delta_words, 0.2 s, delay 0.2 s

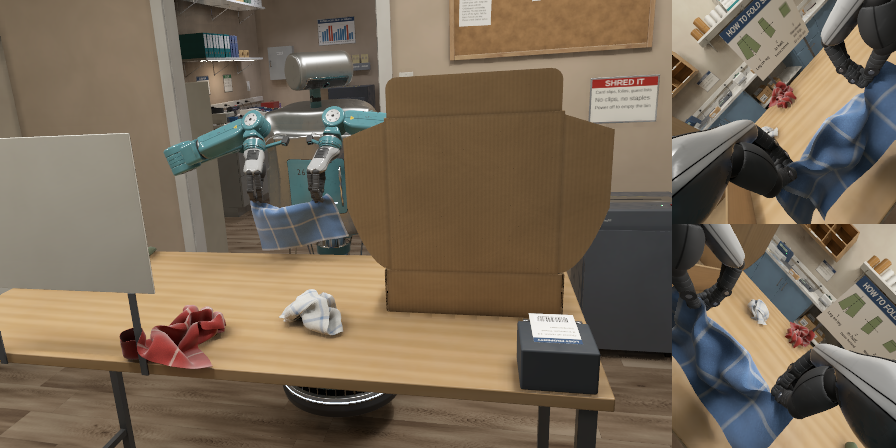R -244 344 1575, 0 100 0, -13 0 -99, 0, tips 15 50 120, 22 52 125, 4 53 124. L -68 344 1530, 0 100 1, 39 0 92, 0, tips 18 -45 122, 20 -58 125, 6 -56 124. Base. Camera 536, -2 27 96, 100 7 0

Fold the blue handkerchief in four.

R right 1 down 1 away 4 tipaway 1t505524486i497478488m501491495 L right 1 down 1 away 4 tipaway 1t502472485i500526487m500511494 B500500500
